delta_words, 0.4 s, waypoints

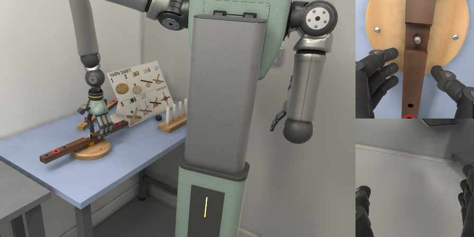R 540 572 1277, 0 100 1, -94 0 34, 126, tips 0 -75 145, 23 74 147, 0 74 147, -23 74 147. L -312 576 1174, 0 100 -3, -83 1 56, 47, tips 0 33 145, 23 -32 147, 0 -31 147, -23 -31 146. Base. Camera 1477, 2 39 92, 100 -5 0

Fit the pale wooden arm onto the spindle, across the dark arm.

R right 0 tipaway 0 L left 33 up 41 away 41 ccw 6 open 1t500500500i500500500m500500500r500500500 B500500500
